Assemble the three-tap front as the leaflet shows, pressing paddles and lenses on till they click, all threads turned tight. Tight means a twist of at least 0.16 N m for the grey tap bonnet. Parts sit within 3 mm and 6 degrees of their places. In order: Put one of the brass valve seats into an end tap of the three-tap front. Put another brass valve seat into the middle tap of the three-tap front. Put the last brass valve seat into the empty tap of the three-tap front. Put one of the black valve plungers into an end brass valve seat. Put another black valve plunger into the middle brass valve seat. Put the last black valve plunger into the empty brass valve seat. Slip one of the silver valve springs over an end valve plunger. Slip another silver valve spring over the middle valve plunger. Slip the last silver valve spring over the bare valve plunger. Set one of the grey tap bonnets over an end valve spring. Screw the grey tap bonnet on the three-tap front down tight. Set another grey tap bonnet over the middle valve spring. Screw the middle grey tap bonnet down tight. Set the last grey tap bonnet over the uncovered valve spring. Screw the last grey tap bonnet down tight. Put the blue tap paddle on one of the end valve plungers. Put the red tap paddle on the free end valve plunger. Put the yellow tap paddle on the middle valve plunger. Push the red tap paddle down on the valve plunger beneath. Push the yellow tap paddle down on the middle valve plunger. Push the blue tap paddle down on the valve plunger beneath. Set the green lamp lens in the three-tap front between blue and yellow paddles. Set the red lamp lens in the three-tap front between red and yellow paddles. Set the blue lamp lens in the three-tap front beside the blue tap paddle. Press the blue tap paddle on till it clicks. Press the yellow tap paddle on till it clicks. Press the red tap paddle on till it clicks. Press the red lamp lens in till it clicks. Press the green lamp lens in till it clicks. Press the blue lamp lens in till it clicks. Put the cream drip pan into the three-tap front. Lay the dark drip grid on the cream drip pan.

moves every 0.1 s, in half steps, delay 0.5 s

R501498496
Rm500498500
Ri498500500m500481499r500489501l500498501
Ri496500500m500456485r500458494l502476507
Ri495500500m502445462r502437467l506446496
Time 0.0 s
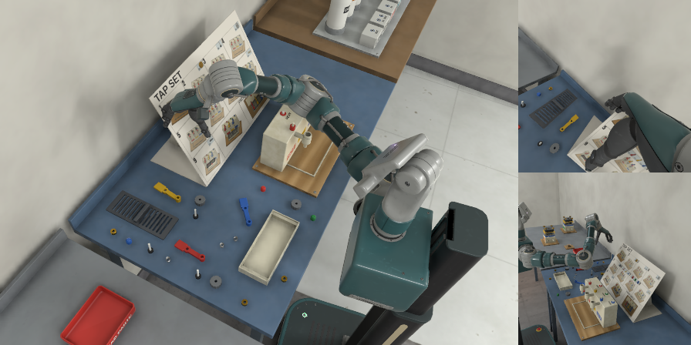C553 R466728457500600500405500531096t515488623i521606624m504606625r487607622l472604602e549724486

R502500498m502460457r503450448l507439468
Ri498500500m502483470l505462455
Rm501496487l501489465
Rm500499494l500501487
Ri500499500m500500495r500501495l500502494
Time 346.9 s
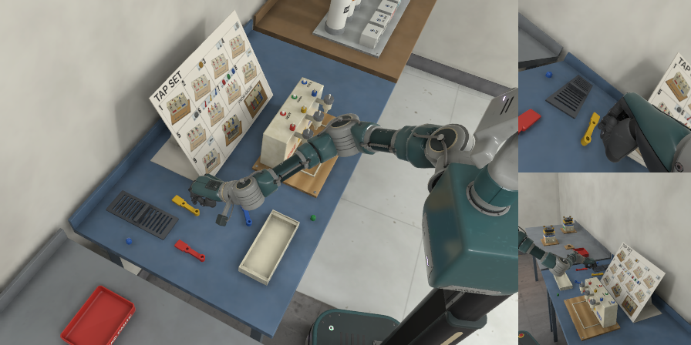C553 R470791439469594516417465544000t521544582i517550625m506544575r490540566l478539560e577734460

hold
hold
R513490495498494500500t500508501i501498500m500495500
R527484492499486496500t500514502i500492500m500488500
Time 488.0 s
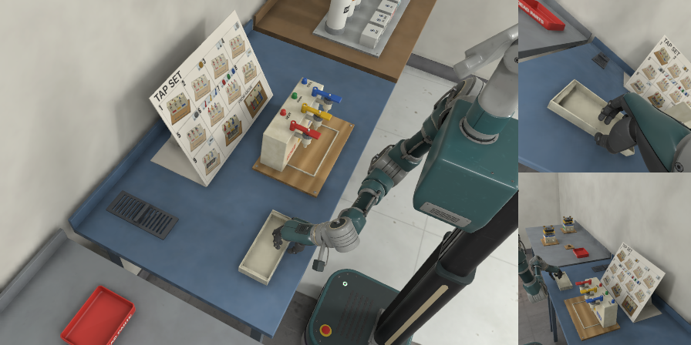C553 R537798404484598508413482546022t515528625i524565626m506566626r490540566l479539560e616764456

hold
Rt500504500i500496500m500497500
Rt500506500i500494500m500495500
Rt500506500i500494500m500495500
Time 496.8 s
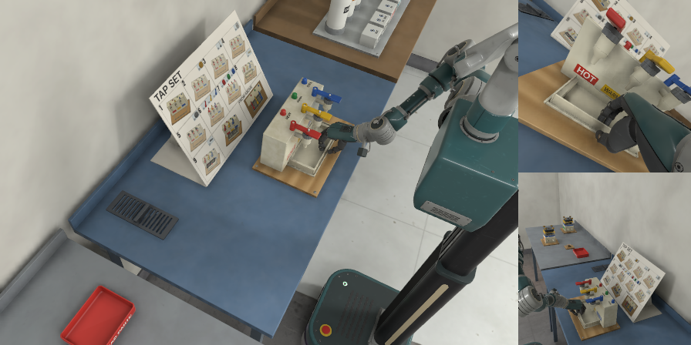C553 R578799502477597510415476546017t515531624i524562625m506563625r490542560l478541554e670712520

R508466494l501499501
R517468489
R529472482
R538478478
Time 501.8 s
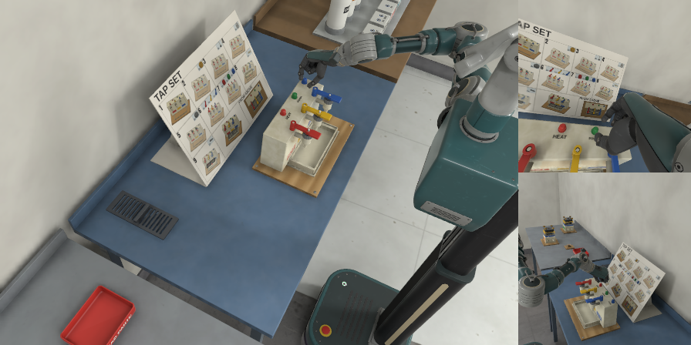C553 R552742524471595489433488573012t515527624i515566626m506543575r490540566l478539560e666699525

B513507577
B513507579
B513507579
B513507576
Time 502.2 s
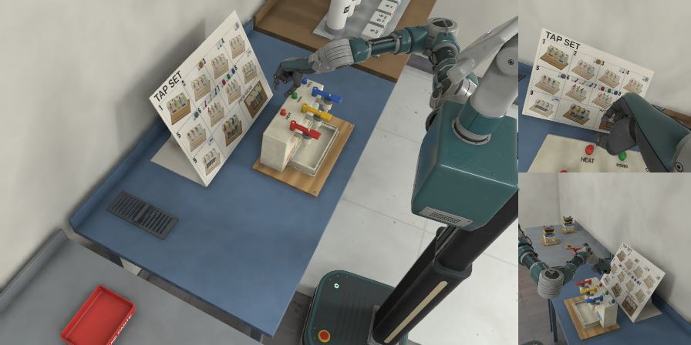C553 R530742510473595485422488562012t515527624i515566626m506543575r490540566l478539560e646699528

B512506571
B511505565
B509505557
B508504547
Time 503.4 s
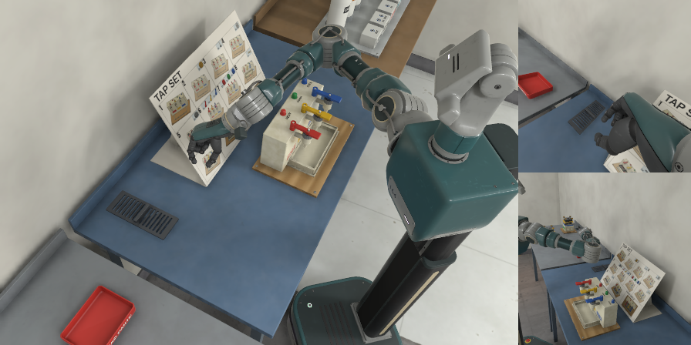C553 R475742439484595473402488514012t515527624i515566626m506543575r490540566l478539560e564698511

R502502498
R502510498e503508503
R502526498e502526502
R502542498e502542500
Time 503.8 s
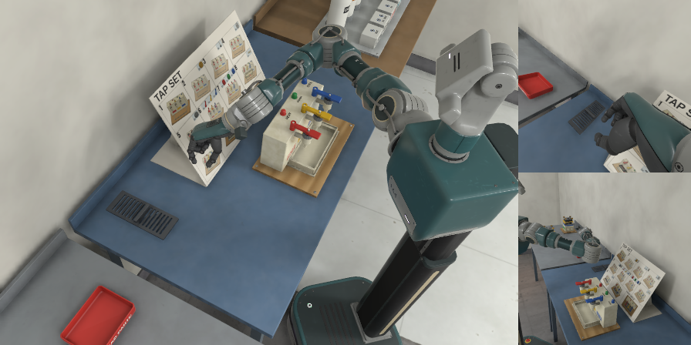C553 R476742440484595473402488514012t515527624i515566626m506543575r490540566l478539560e563699511

R502552498e502544500
R503552497e502542500
R503542497e502538500
R504534499e502534502
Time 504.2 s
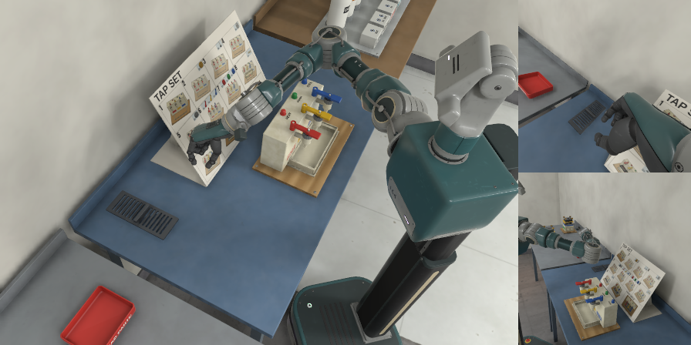C553 R476745439484595473402488514012t515527624i515566626m506543575r490540566l478539560e563701511

R504538499e502536502
R502542498e502542502
R500540498e502542500
R502530498e502534500
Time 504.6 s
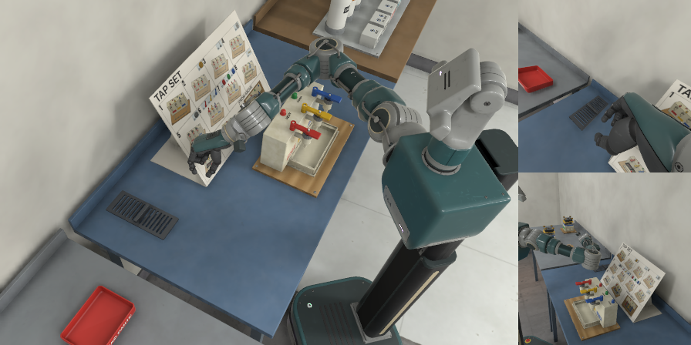C553 R475756439484595473402488514012t515527624i515566626m506543575r490540566l478539560e563711511

R503514497e502520502
hold
R502498498
hold
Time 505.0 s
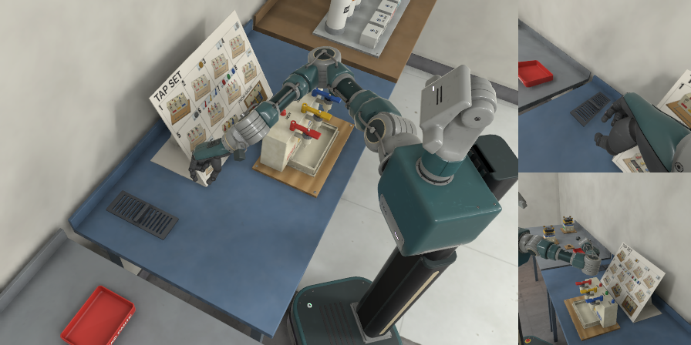C553 R476763439484595473402488514012t515527624i515566626m506543575r490540566l478539560e563717511

hold
hold
R500502498
R492508498496504499500
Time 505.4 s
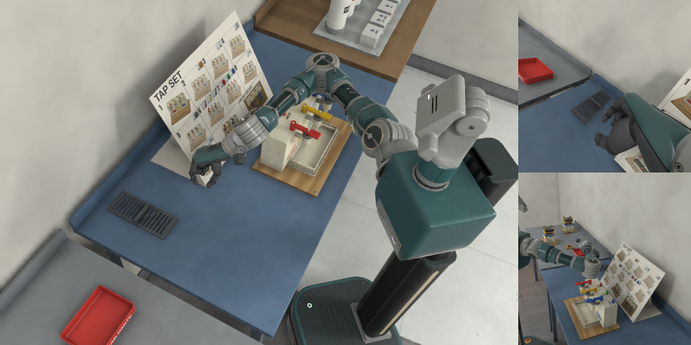C553 R476766439484595473402488514012t515527624i515566626m506543575r490540566l478539560e563723511

R480518499490506498500e491510494
R467528499487510495500e483510492
R455538498485514495500e474516486
R448546494481514494500e468520480
R440552495481516494500e462518477
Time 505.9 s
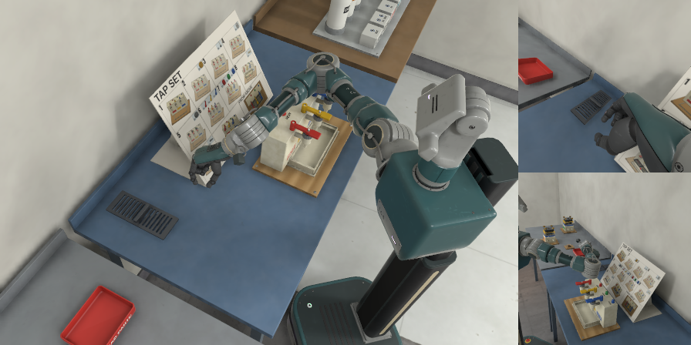C553 R475767439484595473402488514012t515527624i515566626m506543575r490540566l478539560e563723511

R434554493481518494500e453514471
R432552493484518496500e450514466
R430548494486516497500e447506463
R429540496490514500500e447496463
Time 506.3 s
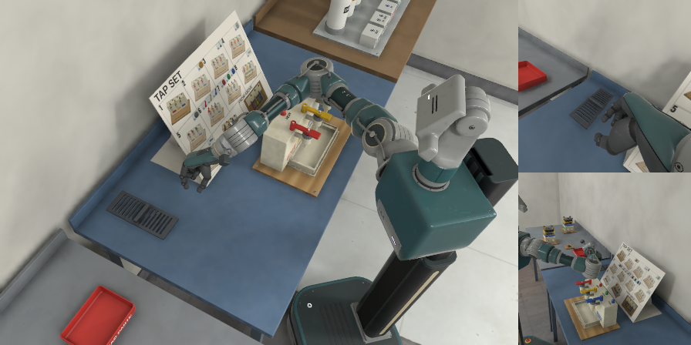C553 R466775439486592463403495525012t515527624i515566626m506543575r490540566l478539560e557727508

R430528501493514503500e449490464
R438518504497512503500e453488465
R443508508499510504500e460486468
R453500510501508506500e469486474
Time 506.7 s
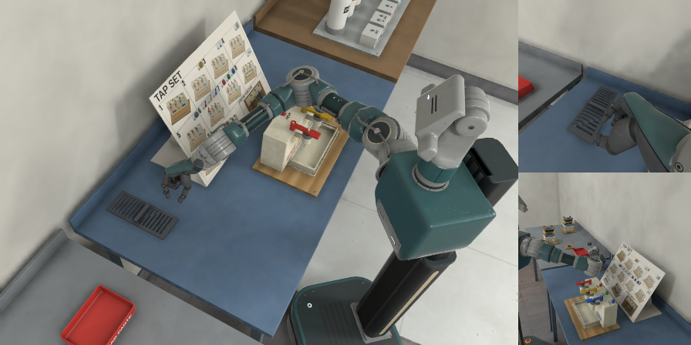C553 R450786438484587453407503536012t515527624i515566626m506543575r490540566l478539560e547730501

R465496509501506506500e476488480
R480494506501504504500e483492486
R492496500
hold
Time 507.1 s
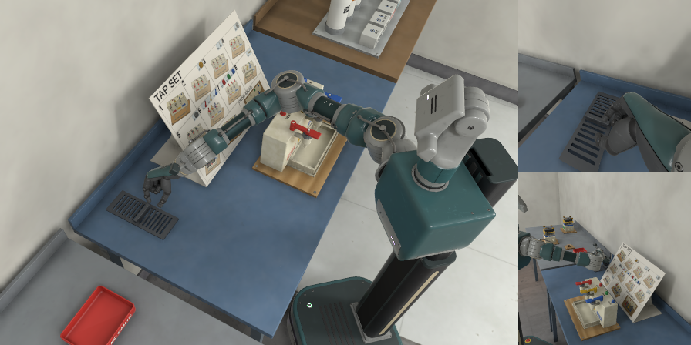C553 R436791438479585452410503544012t515527624i515566626m506543575r490540566l478539560e536727493

hold
hold
hold
hold
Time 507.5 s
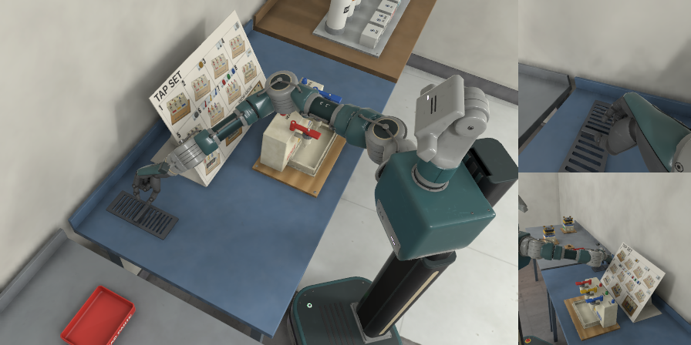C553 R430790440475584453412500547012t515527624i515566626m506543575r490540566l478539560e533725491

R504498499
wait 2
R502512500
R502526500
R504532499
R504532499
R502532498
R502532498
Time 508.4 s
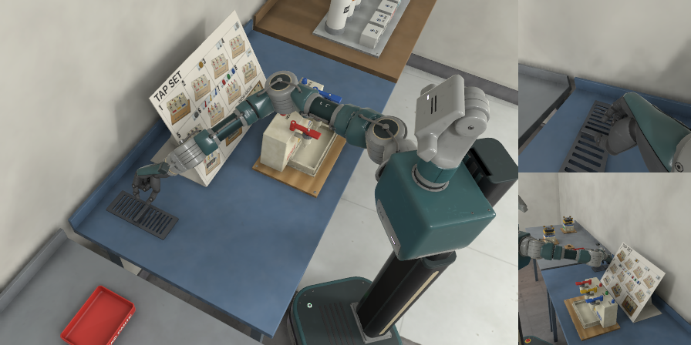C553 R430790440475584453412500547012t515527624i515566626m506543575r490540566l478539560e533725491

R502524498
R505516497
hold
hold
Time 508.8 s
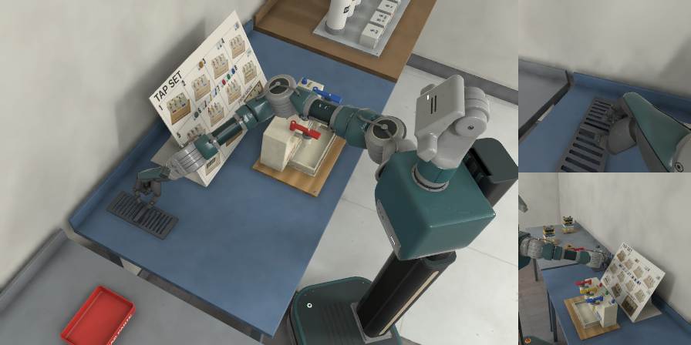C553 R430798440475584453412500547012t515527624i515566626m506543575r490540566l478539560e533729489

hold
Rt500505500i501494500
hold
Ri501494500
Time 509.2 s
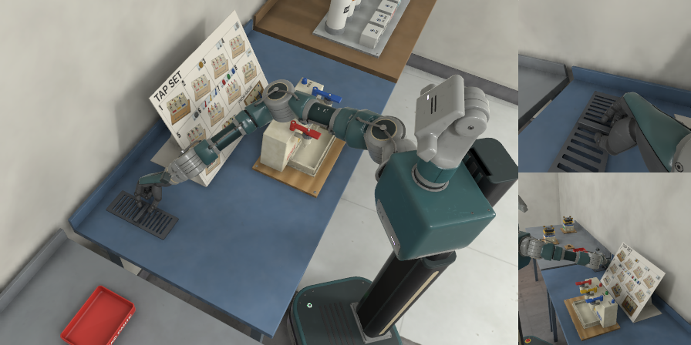C553 R430802440475584453411500547012t515527624i515566626m506543575r490540566l478539560e532731488

Rt500504500i500494500
R502500498i500494500
Rt500504500i501494499
Rt500502499
Rt500507498i501492497m500500498r500500498l501500499
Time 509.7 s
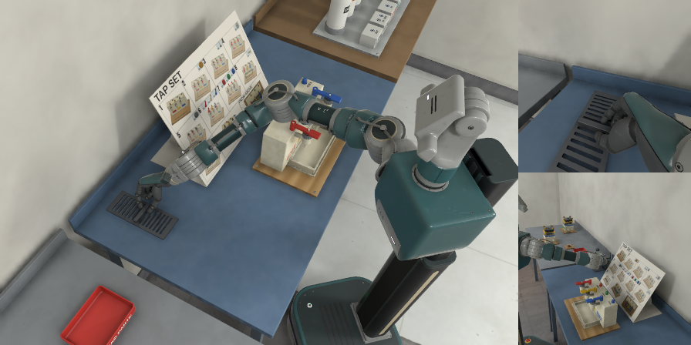C553 R430803440475584453412500547007t515531624i516562626m506543574r490540566l478539560e532731488

Rt501512496i502488495m500500497r500500497l501500497
R502498498t501513496i502487495m500500497
Rt501514496m500500497r500500497l501500497
Rt501513496m500500497r500500497
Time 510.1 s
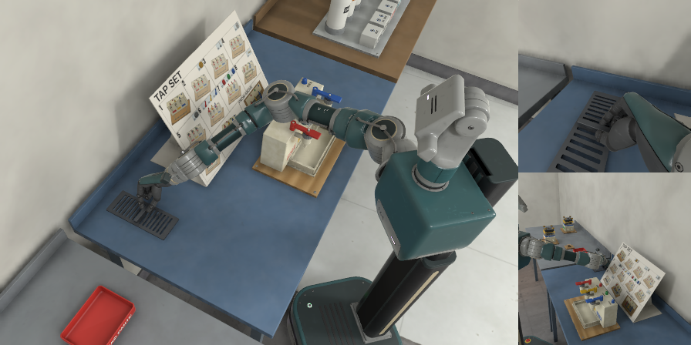C553 R430803440475584453412500547002t515533625i516557626m506543574r490540566l478539560e532731488

Rm500500497l501500498
Rm500500497r500500497l500500498
hold
R502494498m500500497r500501497l500500498
R505488497
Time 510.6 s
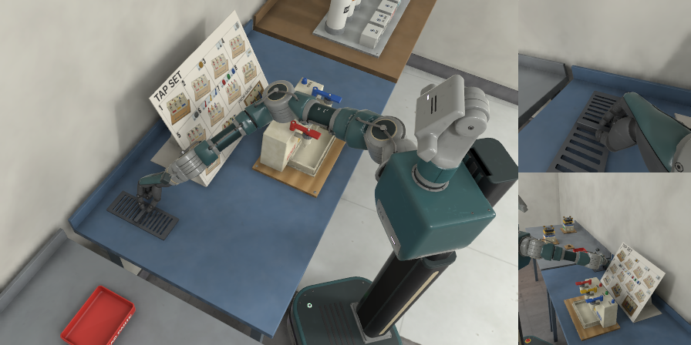C553 R430803440475584453412500547001t515534624i516556625m506544570r490540562l479539556e532731488

R507476495500502500500m500500497l500501498
R510464494500504500500
R515452487500508502500m500501498r499501499l500501499e505480513
R522440483500512502500
R530430476498516502500
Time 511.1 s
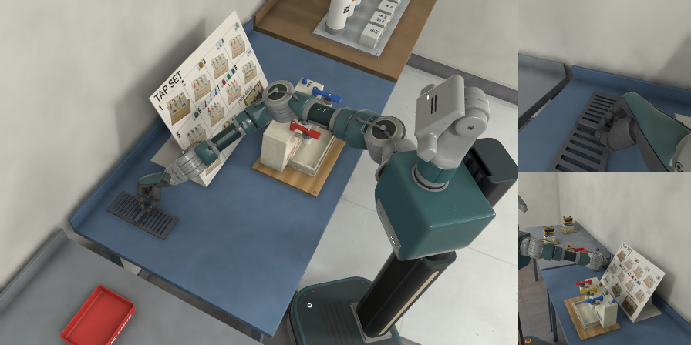C553 R430803440475585453412500547001t515534624i516556625m506544567r490540559l479539554e532731488

R537424472498518502500r500501499l500501499
R542422469498520502500
R542420467498522502500
R545420465498522502500e496478501
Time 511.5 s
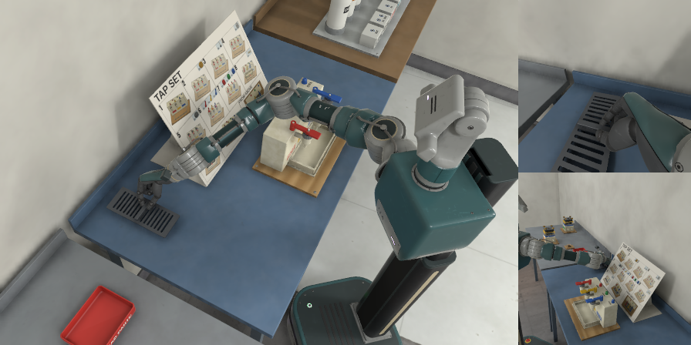C553 R432795439473584454414500551001t515534624i516556625m506545564r490541557l478540552e534727491

R545422463498522502500
R545422463498522502500
R546424461498522502500
R546426461498520502500
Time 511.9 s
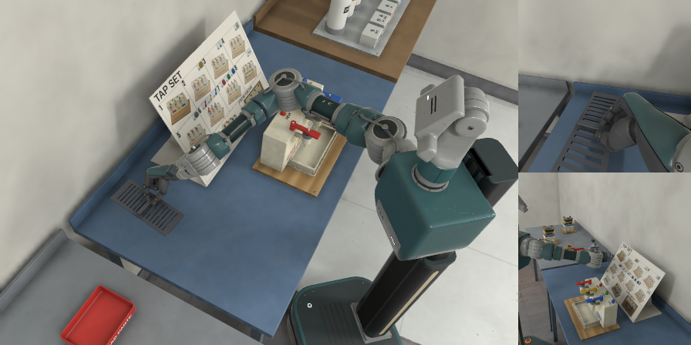C553 R440779433465583457422500562001t515534624i516556625m506545563r490542556l478541551e536724494

R545430463498518500500
R541436466500516500500e476480478
R533444471500514502500e478480479
R526456477500510502500
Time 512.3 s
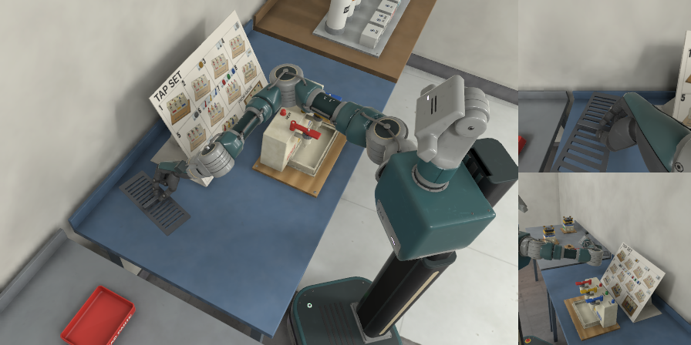C553 R447764427458582461432500573001t515534624i516556625m506545563r490542556l478541551e535721493

R520468482
R515480489
hold
hold
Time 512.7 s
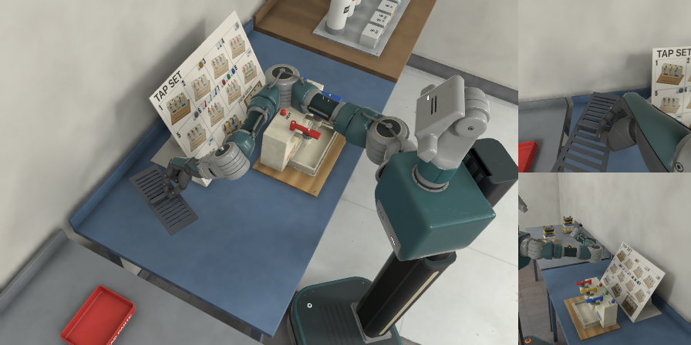C553 R456749420452581466442500582001t515534624i516556625m506545563r490542556l478541551e530717489

hold
hold
B500500499
B499501495
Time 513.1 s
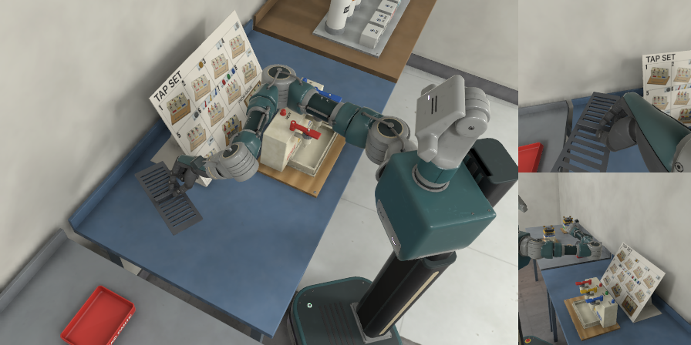C553 R460742417450580468446500584001t515534624i516556625m506545563r490542556l478541551e527715486

B497503487
B495505477
B493507467
B491509458
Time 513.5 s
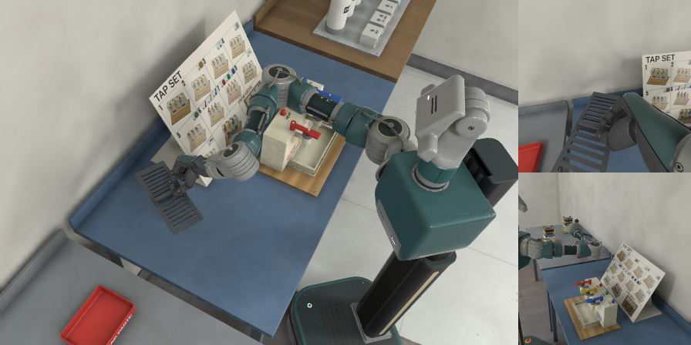C553 R460742417450581468446500584001t515534624i516556625m506545563r490542556l478541551e528715486

Rt503513496m500500499r500501500 B489512450
B487513443
B486515437
R503498497 B485516431
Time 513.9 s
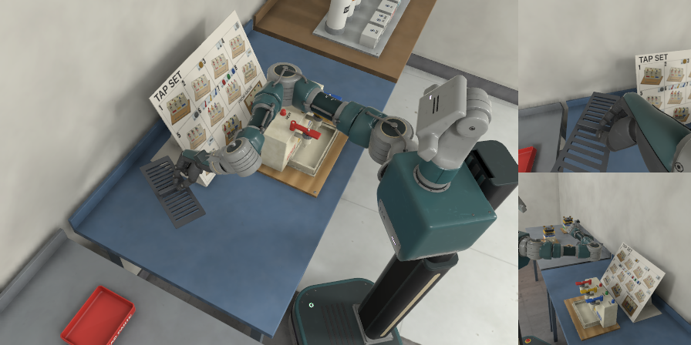C553 R464742425448581471451500587001t515534624i516556625m506545563r490542556l478541551e535715490

B485517425
B484518421
B484519419
B483520418
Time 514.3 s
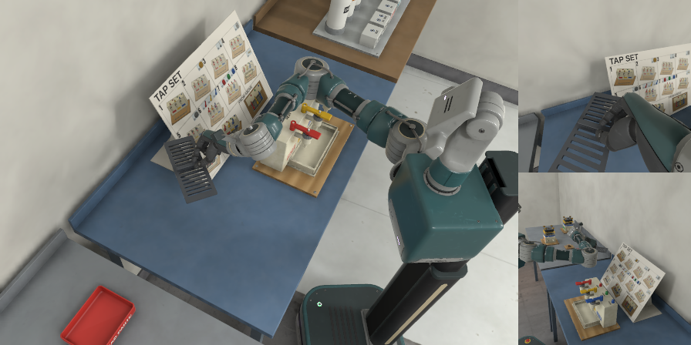C553 R477742445444581480466500594001t516534624i516556625m506545563r490543556l478541551e558715498

B483520417
B483519417
B483518419
B484518422
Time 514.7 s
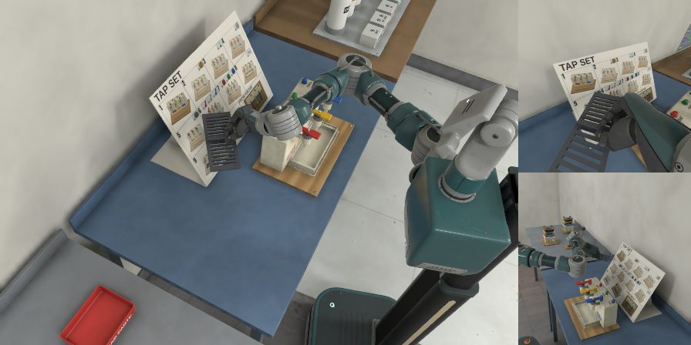C553 R500742470441581493488500599001t516534624i516556625m506545563r490543556l478541551e591715502

B485517426
B486516431
B486515437
B488513443
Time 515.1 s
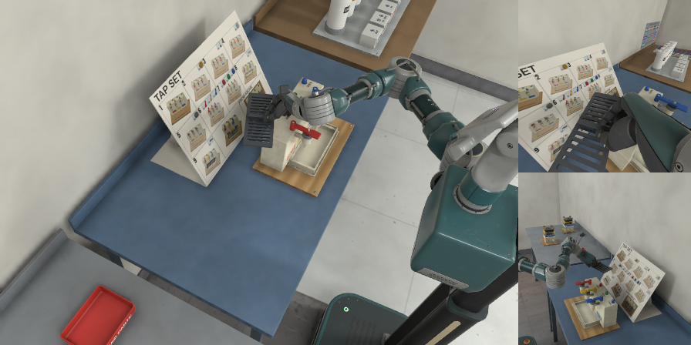C553 R526742487441580506510500600001t516534624i516556625m506545563r490543556l478541551e617715501

B490511451
B491509460
B493507469
B495505477
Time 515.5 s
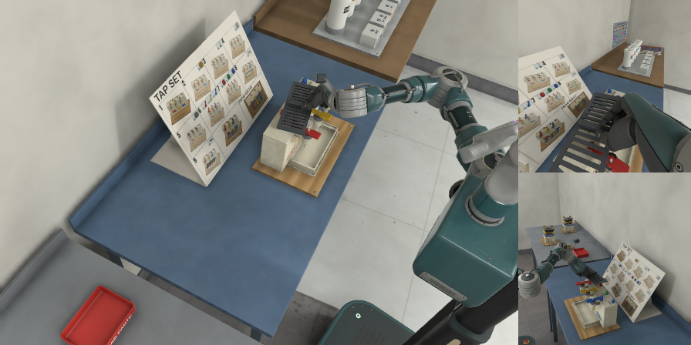C553 R558742500444581520533500594001t516534624i516556625m506545563r490543556l478541551e654715489

B497503487
hold
hold
hold
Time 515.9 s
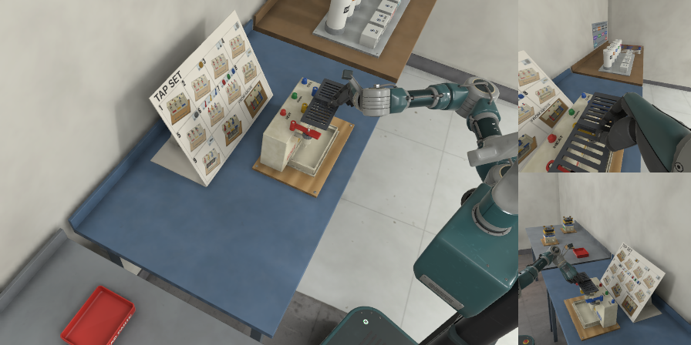C553 R576742503447580527545500590001t516534624i516556625m506545563r490543556l478541551e670715481

hold
Rt501514496i502488496
hold
hold
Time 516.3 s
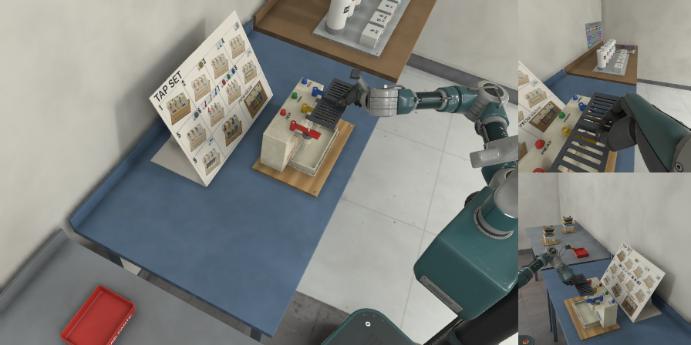C553 R579742503448581528547500588001t516534624i516556625m506545563r490543556l478541551e673715479

hold
R506498493
R513498489
R524498483
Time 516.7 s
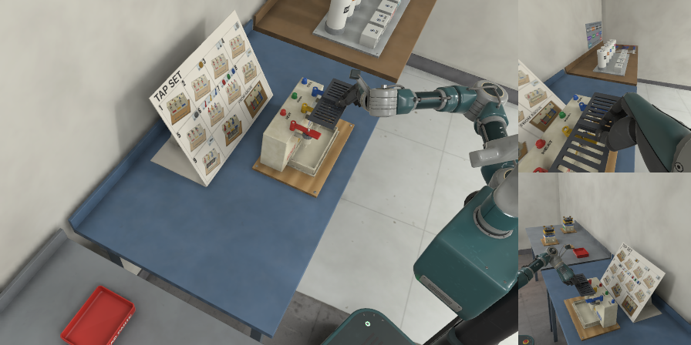C553 R579742503448581528547500589001t516535624i516556626m506545563r490543556l478541551e673715479

R535498479
R547498472
R555504465
R552526469
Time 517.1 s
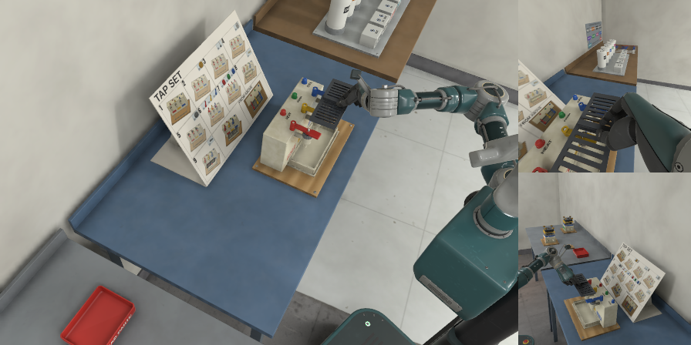C553 R581742502448581528547500588001t515535624i516557626m506545563r490543556l478541551e674715479

R540550476
R520570486e525514489
R504580493
R497584495
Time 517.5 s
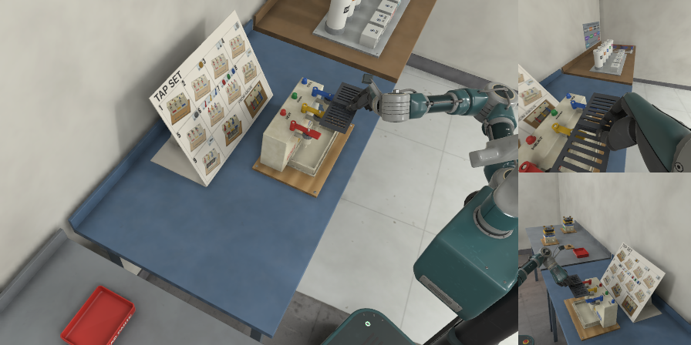C553 R588742498447580528547500588001t515535624i516557626m506545563r490543556l478541551e680715477

R499584496
R501582496
R499582496
R492582498e488524499
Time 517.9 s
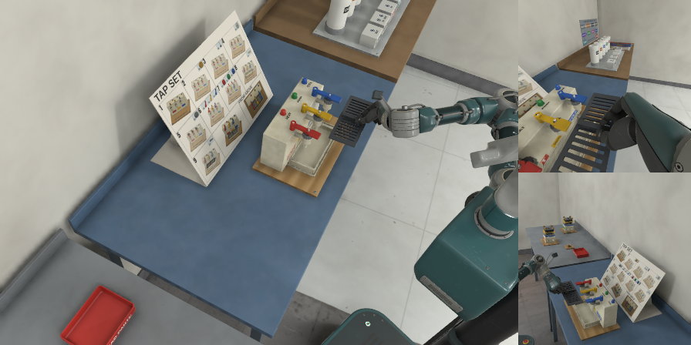C553 R595756494448580528547500588001t515535624i516557626m506545563r490543556l478541551e688719474

R485576505e479522501
R462556516500500500500e462524506
R443538526
R438520527
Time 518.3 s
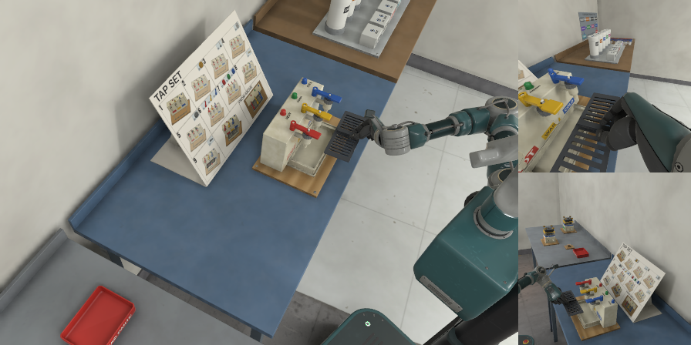C553 R595772494448581528547500588001t515535624i516557626m506545563r490543556l478541551e688724474

R448510523
R461504518
R473502512
R485498505
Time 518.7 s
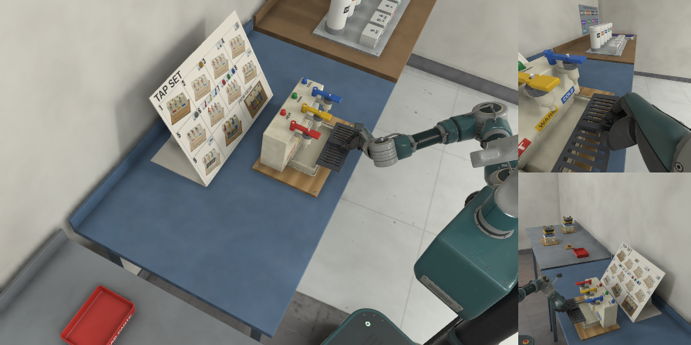C553 R588787498448581527547500589001t515535624i516557626m506545563r490543556l478541551e679731474

hold
hold
hold
R494500499
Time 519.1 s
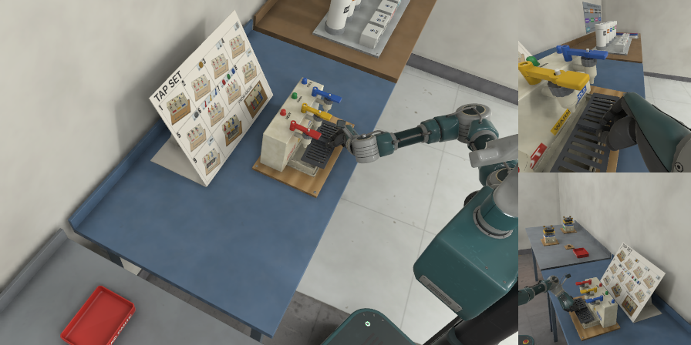C553 R578790502448581527546500589001t515535624i516557626m506545563r490543556l478541551e671734475

R489502502502502500500
R485502503504502501500
R487500503504502501500
R487500503502502502500
